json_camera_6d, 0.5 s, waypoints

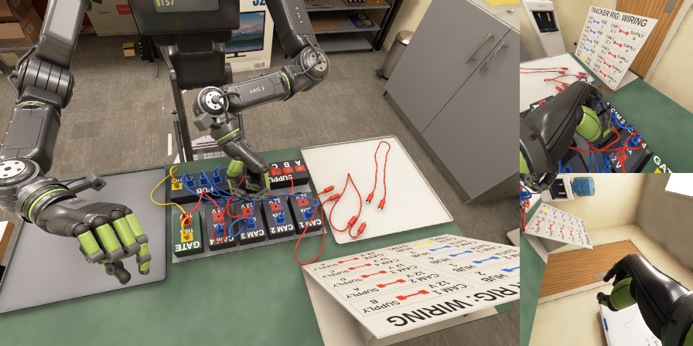R -184 141 353, 48 88 0, 83 -45 -33, 13, tips 15 27 124, 15 67 125, 6 43 74, -10 41 66, -22 39 59. L -30 61 555, -13 95 27, -99 -15 5, 0, tips 17 -38 105, 20 -56 107, 6 -44 69, -10 -42 61, -22 -41 55. Base. Camera 625, 5 -56 -82
{"right": {"position": [-0.184, 0.141, 0.353], "rotation": [0.291, -0.163, 0.943, 0.829, -0.448, -0.334], "gripper": 0.013, "thumb": [0.015, 0.027, 0.124], "index": [0.015, 0.067, 0.125], "middle": [0.006, 0.043, 0.074], "ring": [-0.010, 0.041, 0.066], "little": [-0.022, 0.039, 0.059]}, "left": {"position": [-0.030, 0.061, 0.555], "rotation": [-0.091, 0.257, -0.962, -0.987, -0.149, 0.053], "gripper": 0.000, "thumb": [0.017, -0.038, 0.105], "index": [0.020, -0.056, 0.107], "middle": [0.006, -0.044, 0.069], "ring": [-0.010, -0.042, 0.061], "little": [-0.022, -0.041, 0.055]}, "base": [0.000, 0.000, 0.000]}

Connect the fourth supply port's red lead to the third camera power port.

{"right": {"position": [-0.184, 0.141, 0.353], "rotation": [0.291, -0.163, 0.943, 0.829, -0.448, -0.334], "gripper": 0.013, "thumb": [0.015, 0.027, 0.124], "index": [0.015, 0.067, 0.125], "middle": [0.006, 0.043, 0.075], "ring": [-0.010, 0.041, 0.066], "little": [-0.021, 0.039, 0.059]}, "left": {"position": [-0.032, 0.065, 0.551], "rotation": [-0.446, 0.575, -0.686, -0.892, -0.352, 0.284], "gripper": 0.014, "thumb": [0.017, -0.027, 0.106], "index": [0.018, -0.066, 0.108], "middle": [0.006, -0.044, 0.074], "ring": [-0.010, -0.041, 0.066], "little": [-0.021, -0.039, 0.060]}, "base": [0.000, 0.000, 0.000]}
